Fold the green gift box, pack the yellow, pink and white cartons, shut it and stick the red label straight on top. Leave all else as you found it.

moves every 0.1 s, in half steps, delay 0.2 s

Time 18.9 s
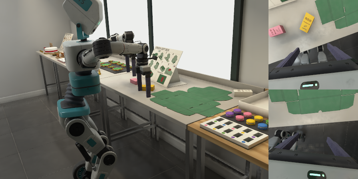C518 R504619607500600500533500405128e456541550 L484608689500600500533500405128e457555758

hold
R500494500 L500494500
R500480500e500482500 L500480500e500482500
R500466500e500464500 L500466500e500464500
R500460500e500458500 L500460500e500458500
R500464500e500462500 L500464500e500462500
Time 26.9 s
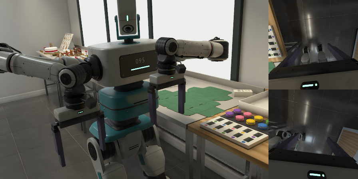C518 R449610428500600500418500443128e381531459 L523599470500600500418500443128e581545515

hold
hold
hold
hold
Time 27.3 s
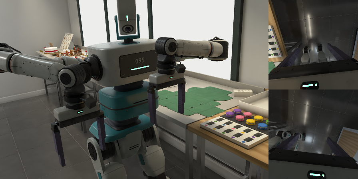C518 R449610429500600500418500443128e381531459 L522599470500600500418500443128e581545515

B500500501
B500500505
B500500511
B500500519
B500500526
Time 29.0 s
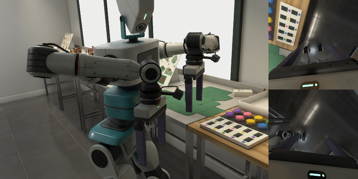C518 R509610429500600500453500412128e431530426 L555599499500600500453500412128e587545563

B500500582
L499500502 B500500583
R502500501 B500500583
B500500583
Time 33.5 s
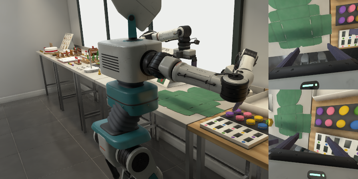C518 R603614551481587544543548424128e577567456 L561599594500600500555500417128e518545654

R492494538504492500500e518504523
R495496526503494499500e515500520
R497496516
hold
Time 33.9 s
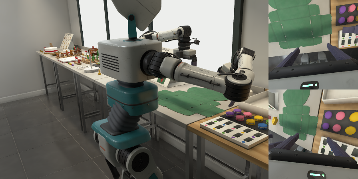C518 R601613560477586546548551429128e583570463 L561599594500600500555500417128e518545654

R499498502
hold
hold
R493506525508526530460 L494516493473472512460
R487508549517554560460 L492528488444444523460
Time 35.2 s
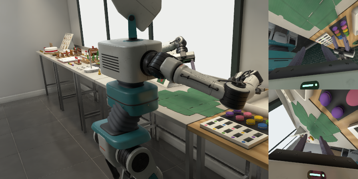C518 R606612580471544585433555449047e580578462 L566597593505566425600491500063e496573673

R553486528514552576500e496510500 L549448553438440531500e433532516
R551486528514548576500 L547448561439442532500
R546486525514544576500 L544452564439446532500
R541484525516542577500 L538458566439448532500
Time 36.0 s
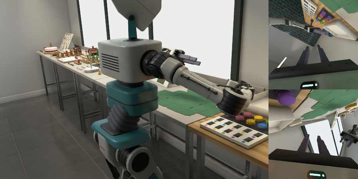C518 R626606593512512599415449516036e579583464 L586577617565505424554567551036e469586680

R505486533516526577500 L517504556442464540500
R497490531514522576500 L512512551442466540500
R488494532510520575500 L509524548444466541500
R482500531508520574500 L505534546448468542500
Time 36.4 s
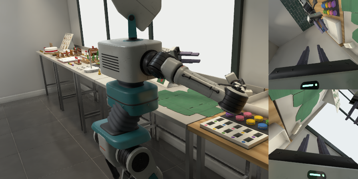C518 R630603599526511596463410521036e582583467 L591575630584498446518595524036e461583682

R476506529505520572500 L499546546450468543500
R471512524502520573500e518486523 L493556545451466546500
R469518521498520572500 L488566545453466547500
R465526515495522570500 L480574548454464547500
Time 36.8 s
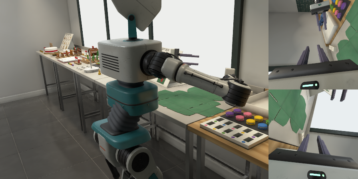C518 R626603606532522592521403516036e586578472 L592582640594509467485598484036e457568686

R465532509491524568500 L473580549458462549500
R467536500488526565500 L465582552460460550500
R468540492483530562500 L457582555462458551500
R470544484479534561500 L450580561462456551500e511442490
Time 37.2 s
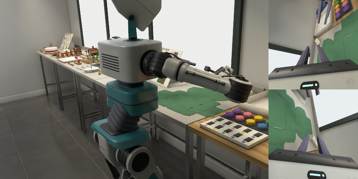C518 R619608610530542586570429510036e590577477 L587597651593534486464576445036e458551687

R474546475478536558500 L442576566464452550500e502472495
R477544468474540556500 L431572565467448549500e496502500
R481542459472544553500 L424562562468446547500e489520504
R485540451471546550500 L416556561468444547500e485516504
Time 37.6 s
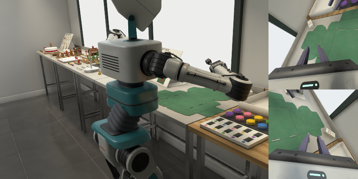C518 R612618606525566571595469495036e592577483 L577614664577564501466542416036e460540685

R485532445468550547500 L410544558466442546500e491500500
R485526441465554543500 L408532553467440544500
R484516438464554541500 L406518543469440543500
R481508434465556539500e511482529 L406506534469440543500e495506502
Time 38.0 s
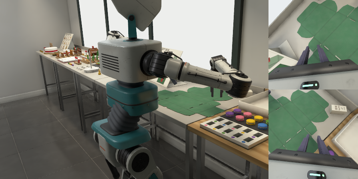C518 R608626596516587547593502464036e594576490 L559626678547588509497512401036e457543686

R480496434462556536500e511476529 L407494522468440542500
R479490440463552529500 L415488512469446539500
R485490465477532518500 L449488506481468522500
R494496489492512507500 L484494502494488508500
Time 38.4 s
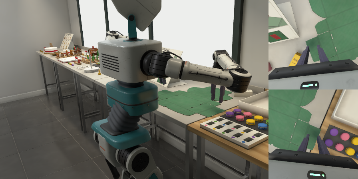C518 R604628582501599517567512427036e597573496 L538628686514599500540494409036e455543686

hold
hold
hold
hold
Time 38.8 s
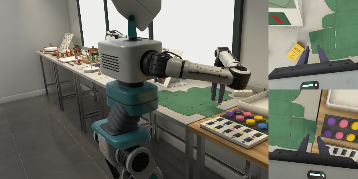C518 R602626577495600507554509416036e597572499 L531626686505600492554491417036e455542686

R500532500 L500532500
R501564503 L501564498
R501576503 L498576499
R500570504500498500500 L500570500
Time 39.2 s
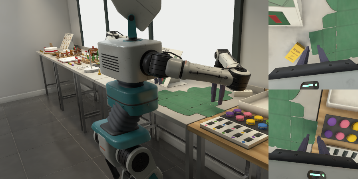C518 R602631577495600507554509417036e597573498 L531631686504600493554491416036e456543686

R499550502 L501550498
R499530502 L501530498
R500512500
hold
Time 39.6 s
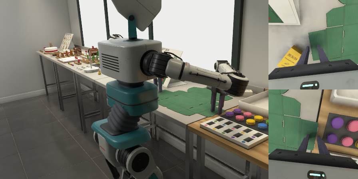C518 R602644578495600507555509417036e595579499 L532644686504600493554491416036e459549687

L498508499
R500508500
R499508502
R494504508 L504504491e503492499
R491500516 L509500484
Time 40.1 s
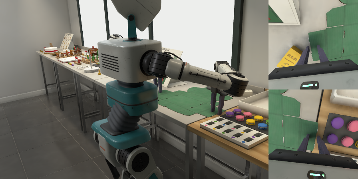C518 R602644578495600507555508417036e595579499 L532644686505600493554492416036e459549687

R488494517 L509494484
R494484508502500501500 L505484494
R494470508 L506470492
R492462512 L508462488
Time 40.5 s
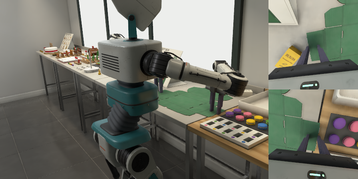C518 R601644580495600506555508417037e596579501 L532644684504600493554492416037e460548686

R487456518 L512456483
R482454525 L515456476
R477458531 L521458468
R475464537 L524464462
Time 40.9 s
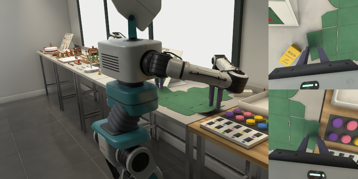C518 R600635581496600506555507417038e596577502 L534635683504600494555493417038e459545686

R472470542 L527470460
R474482539 L525482463e520486496
R493502510 L507500490e501492498
R514520480e500502471 L486518520
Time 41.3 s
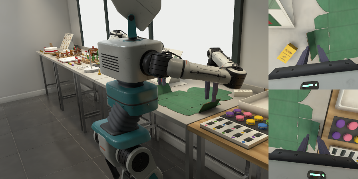C518 R596627588496600506555507417037e597574509 L538628676504600494555493417037e462542685

R522532466 L478532534
R522536466 L477536536
R519524471 L480524530
R515508476 L485508524
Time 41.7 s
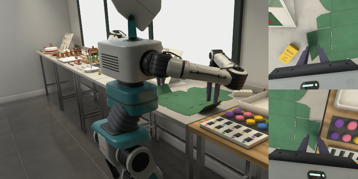C518 R598631584496600507555508417037e597574506 L535631680504600493554492416037e461542686

R509500484 L492500514
L496500505
hold
hold
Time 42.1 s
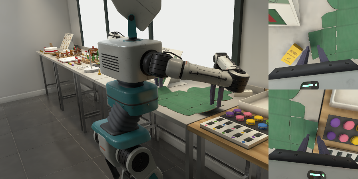C518 R601634580495600507555509417036e597575500 L533634684505600493554491416036e458545686

R517476530 L535476505
R535458560 L571456508
R538472581 L591472502
R533498592 L597500494e597498480
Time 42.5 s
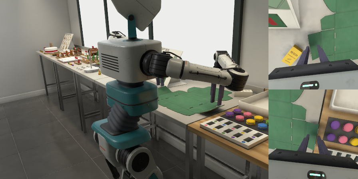C518 R604630584495600508555509417036e597574503 L538630685505600493554491416036e460544686

R530518595 L596518491
R527534587 L590532490
R518562558 L561562492
R507580527e486526527 L528582497
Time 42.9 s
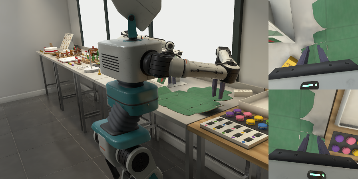C518 R611630603494600507555509417036e596572524 L558630684504600492554491416036e481544682

R503564508 L509564500
R500530504 L503530499
R498510505 L502508496
R494502508 L503502493
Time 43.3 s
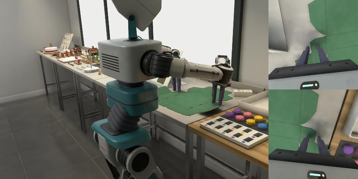C518 R613644609495600507555509417036e593576533 L564644683504600492554491417036e491552678

R493502510 L507502490
R493500510 L508500488
R495494506 L506494492
R498486505 L502486495
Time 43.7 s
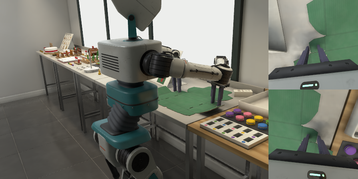C518 R611644611495600507555508417037e592577534 L565644681504600493554492416037e491553678

R496476505 L502476495e496482500
R495472506 L505472494
R494472508 L506472492
R494476508 L506476492496500498500
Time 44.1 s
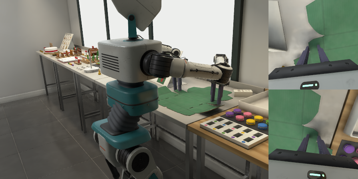C518 R611641611495600507555508417037e593575535 L565641681504600493554492417037e491551678

R501496498508500506500 L497496501492500494500
R508518488514500508500 L490518513486500492500
R508530488516500509500 L492530514484500491500
R503528497516500509500 L498530505485500489500
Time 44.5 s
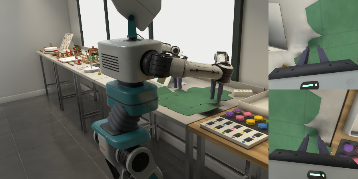C518 R611638611493599510554512417036e593574534 L565638681507599489554487417036e490549678

R498516504510500507500 L502516496
R495498506 L504498491496500498500
R492480512502500501500 L510480487
R491466516503500503500 L511466485496500498500
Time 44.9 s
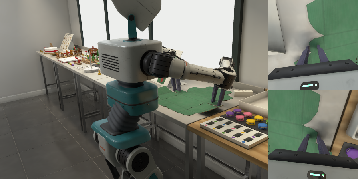C518 R612643610488597519554523419036e594579527 L565643681512597481553478418036e486555681

R481456527508498506500 L517456472492500494500
R474454539512498508500 L524456462488500492500e498482499
R467462549514498508500 L531462450486500492500
R468472547514500508500 L532472453486500492500
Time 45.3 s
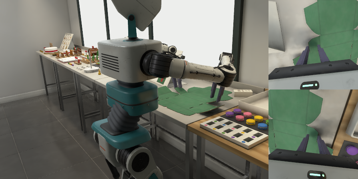C518 R610635613486597522553526419037e594577528 L567635679514597478553474419037e486553681

R468478547515500511500 L530480454485500489500
R468486547515500511500e494504513 L530486454485500489500
R470498546512500508500e493504515 L530498454486500492500
R470510546508500506500 L531508455490500493500
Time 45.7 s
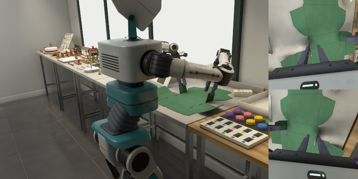C518 R603629624479593531551538423036e593577532 L574629668521593469551462422036e487551680

R472524542506500505500 L530522459494500495500
R474534539505500502500 L526534461495500498500
R481542529 L520542470e523514488
R486542520502500501500 L514540478e518512489
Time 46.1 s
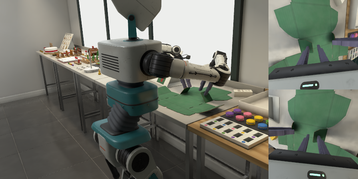C518 R597632633475590537549544425036e591579537 L580632659524589463549455425036e490555679

R493526510 L507524490e509514495
R498502504 L502504496e503504499
R503466497498500499500 L496468505502500501500
R507434490497500497500 L493434510504500502500
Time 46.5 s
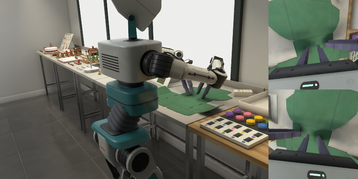C518 R594639637475589538549545426036e588582540 L583639655525589462549455426036e494558677

R507416479492500494500 L484416515509500504500
R507418475488500492500 L477418516512500508500
R504450482492500494500 L483450512508500506500e494460499
R501484494496500498500
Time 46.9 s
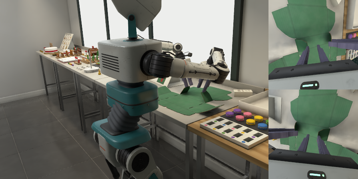C518 R595625634478591534551540424036e590576540 L580625657523591466550460423036e491551678

hold
hold
R500500500 L500498500
hold
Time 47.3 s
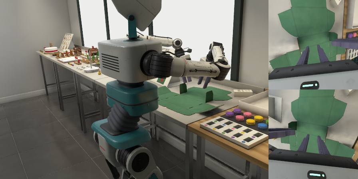C518 R596621632479593531551537423036e591572540 L579621658521593469551462423036e490546678

hold
R473498468494500495500e512496473 L459498488506500505500
R444494435486500492500 L417494480513500510500
R438492419484500491500 L400490479516500509500
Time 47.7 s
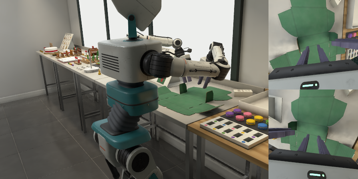C518 R595621632480593531551537422036e591572540 L578621658520593469551463422036e490546678

R444496415484498491500 L399496485514500508500
R450502412485498493500 L399502491511500509500e430476514
R455504410489500495500 L398502493509500509500e429482512
R459504407491500496500 L399502496507500508500e425492510
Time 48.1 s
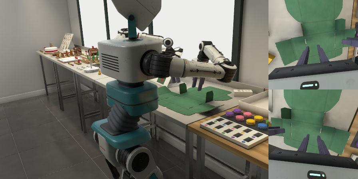C518 R582619614487597521554524420036e595572529 L556619654514597480553475419036e476540682

R459504407489500495500 L398504498507500508500e424500507
R461510408489500495500 L399510500509500509500e425506506
R465522412490500498500 L405520501507500508500e430514504
R480550432490500498500 L431550506506500507500e459524503
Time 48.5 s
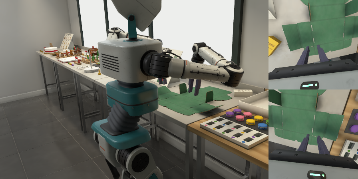C518 R573620595492599514555516418036e597573516 L534620653510599486554483418036e460538685

R495578458493500497500 L462578511506500505500
R502594481495500498500 L484594510505500504500e515540507
R502592495494500499500 L496592505503500503500e525538507
R502562501 L499562502e525524503
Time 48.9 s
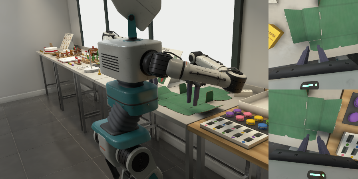C518 R569633582495599509555510417036e596578506 L521633655506599491555490417036e450543686

R501528503 L503528499e513510501
R498508505 L504508495
R494502508 L504502491
R492502512 L508502488
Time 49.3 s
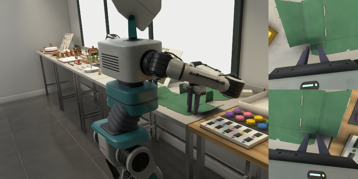C518 R570644582495600507555508417037e594583506 L521644655505600493555491417037e454548687

R492500512 L508500488
R493494510 L504494491
R496486505 L502486495
R496476505 L504476495
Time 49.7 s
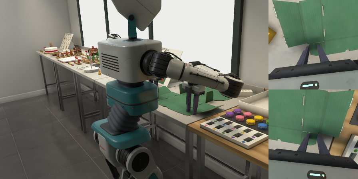C518 R569644583495600506555507417037e594584508 L522644654504600493555492417037e456548687

R495472506 L505472494
R494470508 L507472490
R494474508504498502500 L506476492
R501494498509498504500 L499494502494500495500
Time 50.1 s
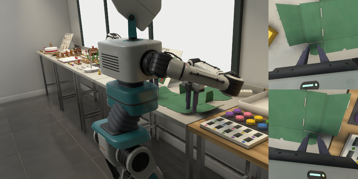C518 R568640584495600506555508417037e595582509 L522640653504600493555492417037e455547687

R509518489514500508500 L492516512487500490500
R509528489516500509500 L491528511483500488500
R502528495516500509500 L498528504485500489500
R497516503510500507500 L503516497492500494500
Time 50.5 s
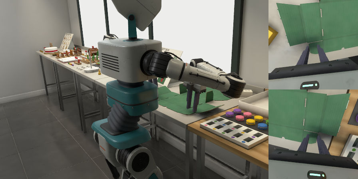C518 R569640583491599513555515418036e595582504 L522640654509599487555484418036e450548686

R494498508 L506498492496500498500
R492480514502500501500 L508480488498500499500
R491464516504500502500 L511464485496500498500
R481456527508500506500 L517456472492500494500
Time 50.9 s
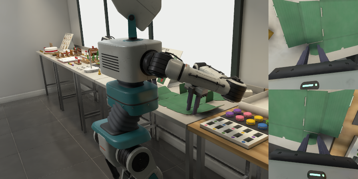C518 R569642583488598518554522419037e593584498 L522642654512597481554477419037e446551686

R475456537513500510500 L524456462489502491500
R467462549515498511500e504494520 L531462450485502489500e506488496
R470470546514500508500 L531470455486500492500
R470476546516500509500 L531478455484500491500
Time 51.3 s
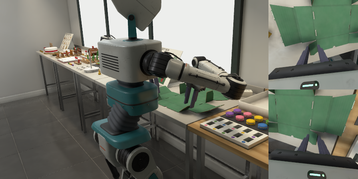C518 R565633589484596524553529420037e594583500 L526633648516596476553471420036e445549686

R469486545515500511500 L530486454484500491500
R469498545512500508500 L530498454486500492500
R469510545508500506500 L530508454490500493500
R472524542506500505500 L528522458494500495500
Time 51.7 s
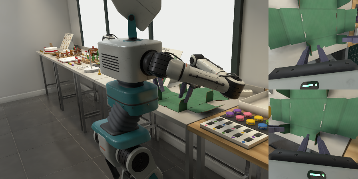C518 R559629599477592533551540424036e594583505 L532629638522592466550460424036e449548686

R476534539505500502500 L526534461495500496500
R480540530504500502500 L520540470e542506499
R486540522 L514540480
R493526510 L507526490
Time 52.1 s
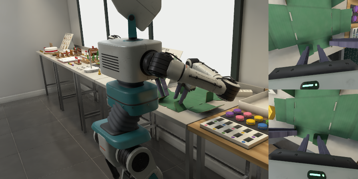C518 R553635608475589537550545426036e592588512 L538635629525589462549455426036e457550687

R497504501 L502504496
R502466495498500499500 L498466505502500501500
R509434491497500497500 L495434511504500502500
R515416487492500494500 L493418521508500506500
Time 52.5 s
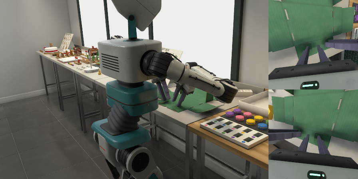C518 R551638609475589537549545426036e591591514 L539638627525589462549455425036e461551687

R521420483488500492500 L491420525511500509500
R516450490492500494500 L496450518508500506500
L499484506
R500498500
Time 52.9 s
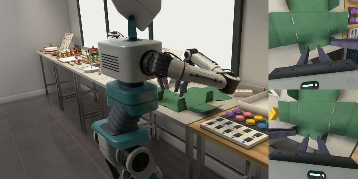C518 R555621607479592532551538423036e594582517 L538621632521592468551462423036e458544686

L500500500
hold
hold
hold
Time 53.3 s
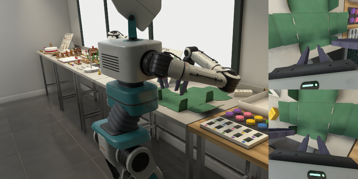C518 R555620606479593531552538423036e595581518 L538620632521593469551462423036e458543686

R501500503501496498500e502494501 L499500502502502501534
R506498511506478492500e503490503 L489496510510516502500
R512494521515456482500e503490503 L478492519519530502500
R515494524519448478500 L475490522521536503500
